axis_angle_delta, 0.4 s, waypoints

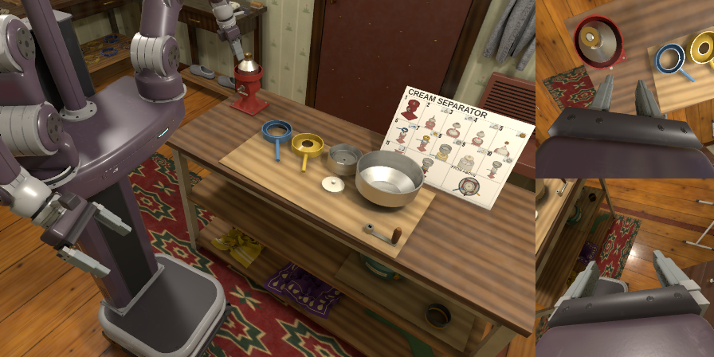R 267 -253 309, 64 24 -73, 35 -94 0, 94. L -6 678 298, 16 23 -96, 79 -61 -1, 40. Base. Camera 756 -516 933, -34 65 -68, 88 47 1

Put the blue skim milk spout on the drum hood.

right position: 0.1 0.0 0.0; rotation: -0.63 0.78 -0.01 0.1
left position: 0.1 0.0 0.0
base: 7.8 -6.5 4.9
